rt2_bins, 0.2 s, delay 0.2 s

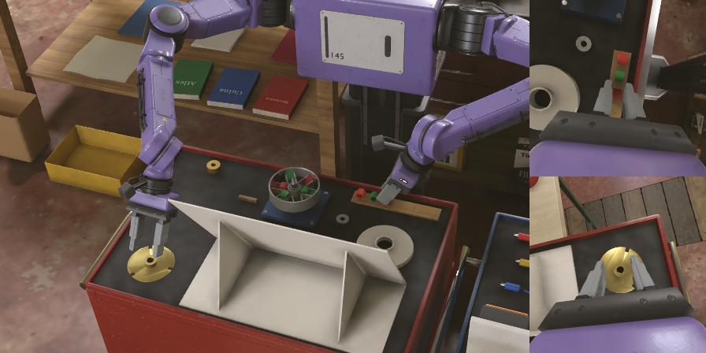R 730 -293 55, 56 -4 -83, -7 -100 0, 45. L 420 138 35, -1 -46 -89, -100 3 0, 22. Base. Camera 1761 471 1403, -66 -31 -69, -35 93 -8

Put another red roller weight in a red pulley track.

0 128 128 128 128 128 128 133 129 123 143 128 128 136 231 128 128 128
